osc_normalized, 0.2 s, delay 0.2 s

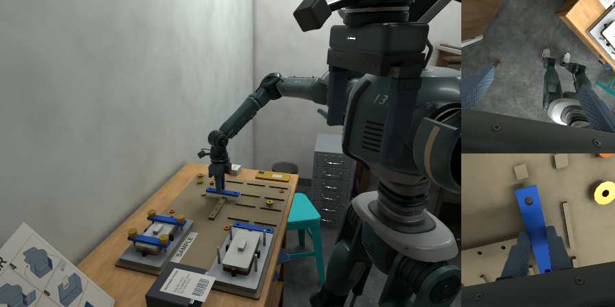R 412 -437 51, 0 0 -100, -50 -87 0, 23. L 331 301 526, 0 0 -100, 0 -100 0, 110. Base. Camera 549 628 649, -16 -91 -39, -98 18 -3

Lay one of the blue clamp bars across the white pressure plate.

[0.010, 0.275, 0.082, -0.004, -0.001, 0.013, 0.65, 0.000, 0.000, 0.000, 0.000, 0.000, 0.000, -1.00, 0.000, 0.000, 0.000]
